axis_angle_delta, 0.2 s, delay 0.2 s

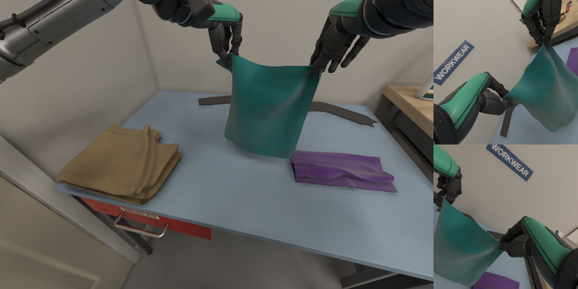R 550 -134 1111, 42 2 -91, 90 -15 42, 0, tips 16 41 125, 22 52 126, 4 48 126, -13 47 122, -28 49 109. L 610 41 1106, 39 -15 -91, -62 69 -38, 0, tips 17 -38 125, 22 -52 126, 8 -49 125, -12 -47 122, -28 -49 109. Base. Head 8 30. Camera 187 11 1221, 73 12 -68, 14 -99 -3

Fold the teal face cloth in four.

right position: -0.3 0.1 0.2; rotation: -0.49 -0.87 -0.02 0.2; gripper: 0.0; thumb: 0.5 4.5 -2.8; index: -0.4 -2.7 -1.4; middle: 0.1 -1.3 -0.8; ring: 0.0 0.0 0.0; little: 0.0 0.0 0.0
left position: -0.3 0.1 0.2; rotation: -0.50 -0.86 -0.08 0.2; thumb: 0.4 -4.4 -2.7; index: -0.3 2.8 -1.5; middle: -0.3 1.1 -0.6; ring: 0.0 0.0 0.0; little: 0.0 0.0 0.0
base: 0.0 0.0 0.0
